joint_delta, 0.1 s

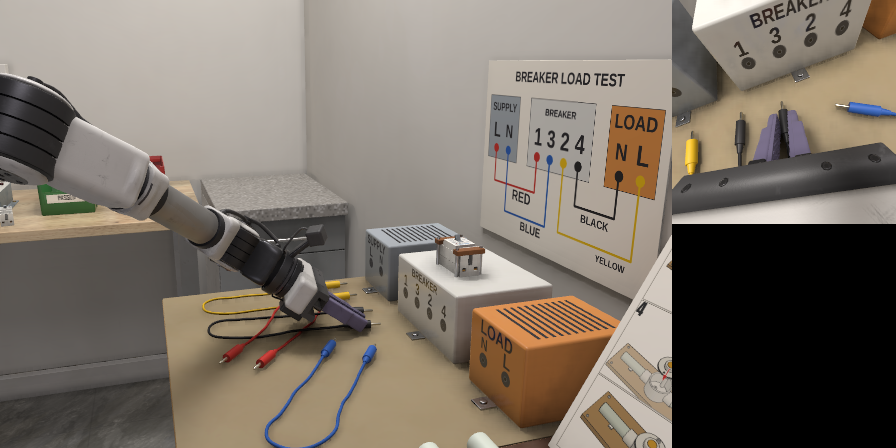R joints 77 97 -121 106 19 -49 -76, 792 -333 17, 69 -43 -58, -53 -85 0, 12. Torso joints 633. Camera 213 -1001 401, 61 75 -25, 78 -63 -1

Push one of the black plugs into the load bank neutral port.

R510539516521538504489488
